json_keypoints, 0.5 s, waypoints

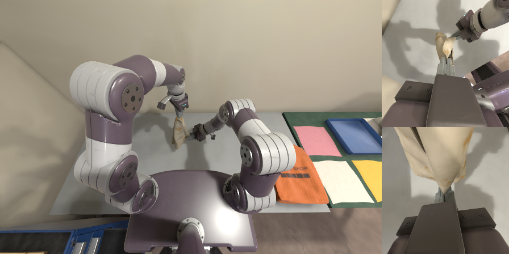R 401 13 943, -1 70 -72, 100 1 -1, 6. L 418 57 1174, 1 0 -100, -79 -61 0, 2. Base. Head 0 57. Camera 13 0 1682, 54 0 -84, 0 -100 0
{"right": {"points": [402.5, -70.6, 1029.2, 388.0, 13.2, 943.5, 414.2, 13.4, 943.3]}, "left": {"points": [417.1, 57.9, 1294.2, 408.9, 50.5, 1174.2, 426.7, 64.1, 1174.2]}, "base": [0.0, 0.0, 0.000], "head": [0.000, 1.000]}

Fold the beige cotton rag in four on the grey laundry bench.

{"right": {"points": [398.7, -81.7, 1064.2, 384.8, -7.1, 970.5, 409.4, -6.8, 970.2]}, "left": {"points": [410.3, 66.3, 1292.2, 400.4, 60.9, 1172.1, 423.0, 70.0, 1172.3]}}
